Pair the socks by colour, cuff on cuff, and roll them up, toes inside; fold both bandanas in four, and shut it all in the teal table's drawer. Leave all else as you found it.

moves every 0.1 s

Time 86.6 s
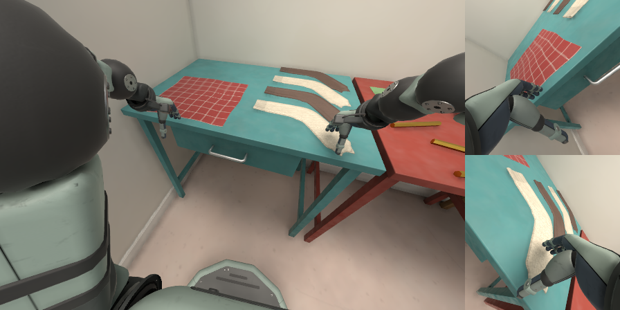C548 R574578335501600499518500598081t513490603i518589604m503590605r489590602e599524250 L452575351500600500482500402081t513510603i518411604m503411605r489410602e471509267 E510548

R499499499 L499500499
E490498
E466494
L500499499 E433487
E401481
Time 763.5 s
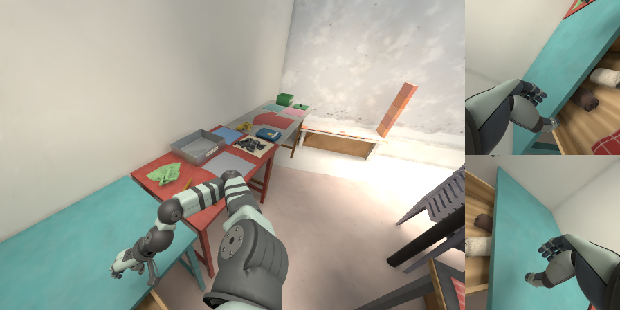C536 R420648295483598498403483483044t512511605i518568605m503568605r489568602e503604354 L395648210487599511575517436044t512489605i517432606m503432605r489431602e438597126 E425536

B477439472
B476437471
B475436470
B475437470
B477439471
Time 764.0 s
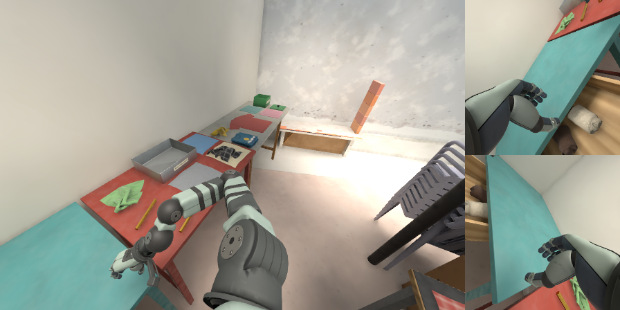C536 R420648294483598497403482483044t512511605i518568605m503568605r489568602e500604350 L395648210487599510575517436044t512489605i517432606m503432605r489431602e437597121 E425536

B478442473
B479445475
B481450477
B484457480
B486463483
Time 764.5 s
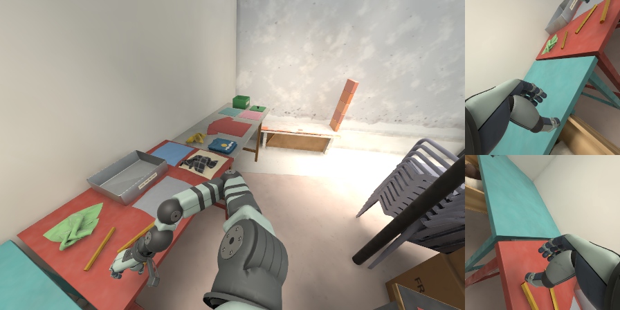C536 R420648294483598497403482483044t512511605i518568605m503568605r489568602e499604349 L395648210486599510575517436044t512489605i517432606m503432605r490431602e436597121 E425536

R499499497 B489471487
B492479490
B496488494
hold
B500496500
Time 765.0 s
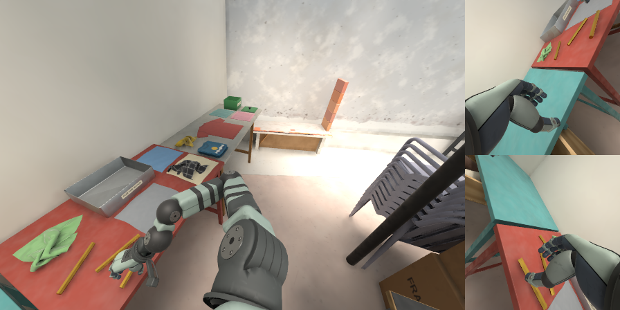C536 R419648294483598497403482483044t512511605i518568605m503568605r489568602e498604349 L394648210486599510575517436044t512489605i517432606m503432605r490431602e436597121 E425536

B501491499
B502484498
B502478498
B502473497
B503468496
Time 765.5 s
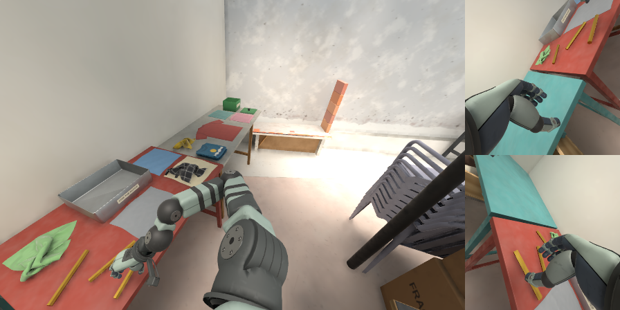C536 R420648295483598498403483483044t512511605i518568605m503568605r489568602e500604351 L395648211487599511575517436044t512489605i517432606m503432605r490431602e437597122 E425536

B504462496
B504457496
B504453495
B505449494
B505446494
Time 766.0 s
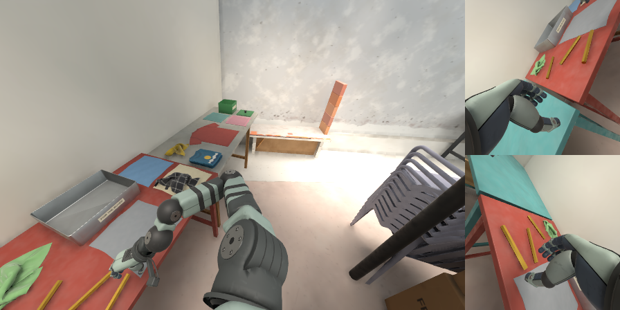C536 R420648295483598498403483483044t512511605i518568605m503568605r489568602e501604354 L395648211487599511575517436044t512489605i517432606m503432605r490431602e437597125 E425536

B506441493
B506438493
B506436493
B506435493
B506433493
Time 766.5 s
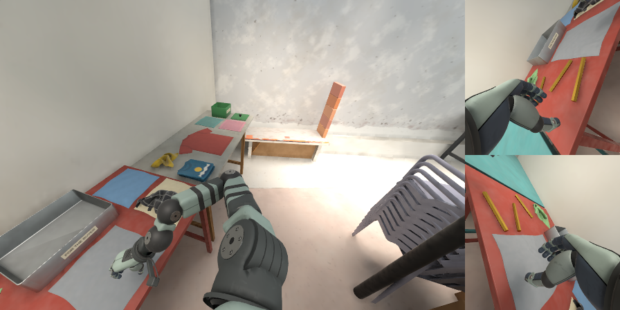C536 R420648294483598497403483483044t512511605i518568605m503568605r489568602e500604350 L395648210487599511575517436044t512489605i517432606m503432605r489431602e437597122 E425536

B506432492
B506431492
B506432492
B506431493
B507432493
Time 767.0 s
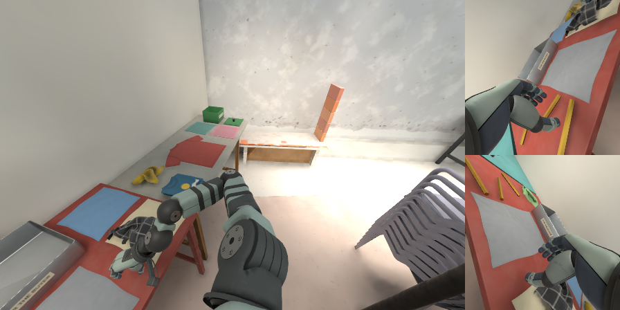C536 R420648294483598497403482483044t512511605i518568605m503568605r489568602e500604350 L395648210487599511575517436044t512489605i517432606m503432605r490431602e437597122 E425536

L501500499 B507433493
B506435492
B505438493
B505441494
B505445494
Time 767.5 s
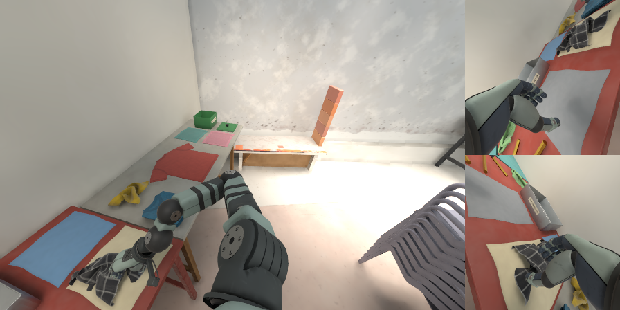C536 R420648294483598497403482483044t512511605i518568605m503568605r489568602e501604353 L395648210487599510575517436044t512489605i517432606m503432605r490431602e437597125 E425536

B505449494
B505452495
B504456495
B504461495
B503466496
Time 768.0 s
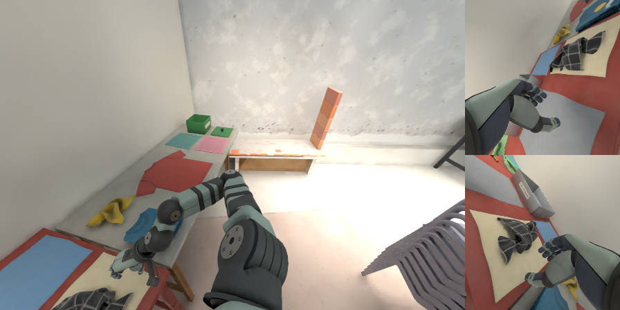C536 R420649294483598497403483483044t512511605i518568605m503568605r489568602e500604352 L395648210487599510575517436044t512489605i517432606m503432605r490431602e437597123 E425536

B503472497
B502478498
B502483498
B501489499
B500495499
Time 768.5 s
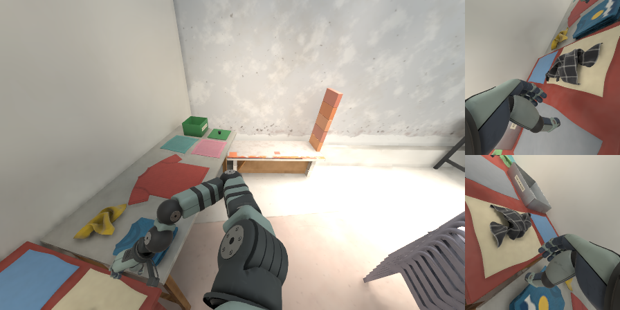C536 R420648294483598497403482483044t512511605i518568605m503568605r489568602e499604350 L395648210487599510575517436044t512489605i517432606m503432605r490431602e437597121 E425536

hold
hold
hold
hold
hold
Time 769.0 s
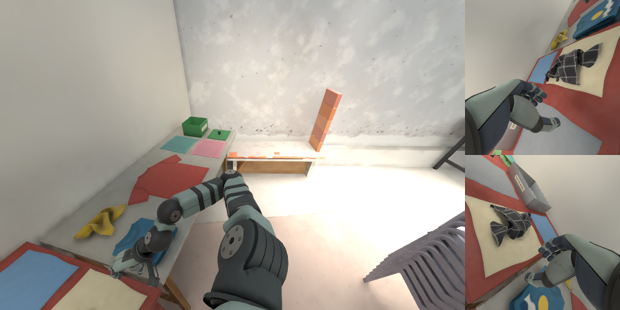C536 R420648295483598498403483483044t512511605i518568605m503568605r489568602e500604351 L395648210487599511575517436044t512489605i517432606m503432605r490431602e437597122 E425536

hold
hold
hold
E504501
E519503
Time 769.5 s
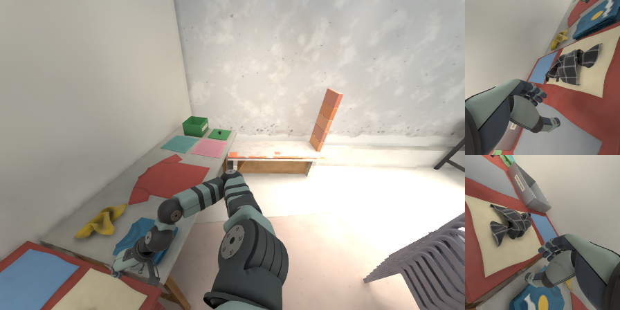C536 R420648295483598498403483484044t512511605i518568605m503568605r489568602e500604350 L395648211487599511575517436044t512489605i517432606m503432605r490431602e436597122 E425536

E546508
E579513
E610518
E633521
E647523
